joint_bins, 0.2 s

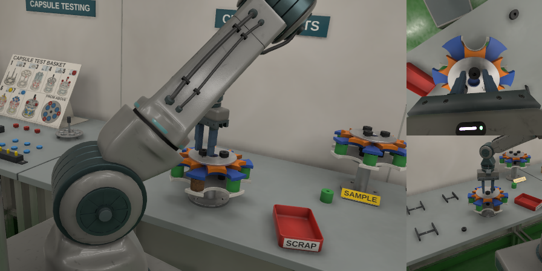R joints 35 43 67 106 -45 62 -116, 532 104 158, 1 1 -100, 25 97 1, 36. Torso joints 549. Base. Camera -242 -330 476, 83 47 -30, 52 -85 8

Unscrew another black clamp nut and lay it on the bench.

119 114 109 130 144 116 198 84 128 128 128 128
